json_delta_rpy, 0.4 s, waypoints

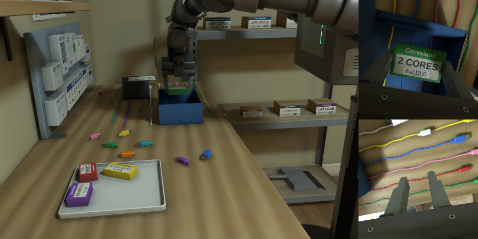R 559 -350 169, 26 4 -97, 12 -99 -1, 31. L 560 -103 84, 4 -33 -94, -99 -12 0, 73. Base. Camera 489 1053 371, 6 -94 -33, -100 -5 -2

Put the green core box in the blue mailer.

{"right": {"position": {"x": -0.1, "y": 1.4, "z": -0.1}, "rotation": {"roll": -0.2, "pitch": -0.2, "yaw": 0.0}}, "left": {"position": {"x": 3.7, "y": 2.4, "z": -58.9}, "rotation": {"roll": -0.1, "pitch": -0.3, "yaw": 0.1}, "grip": 0.63}}
